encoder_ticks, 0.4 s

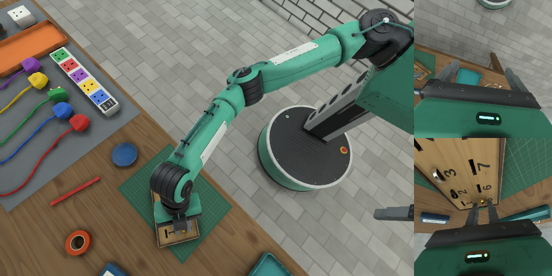R joints 70 36 -45 49 77 -80 -43, 827 -403 45, 35 36 -86, -72 69 0, 22. L joints 117 11 -93 80 -65 96 -111, 577 -32 273, 0 0 -100, 0 100 0, 110. Torso joints 458. Camera 786 -412 660, -34 -13 -93, -55 83 9
2847,2463,1535,2606,2919,1138,1554,22,3374,2173,986,2953,1311,3145,788,110,458

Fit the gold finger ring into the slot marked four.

2844,2461,1536,2604,2919,1142,1551,22,3374,2173,986,2953,1311,3145,788,110,458
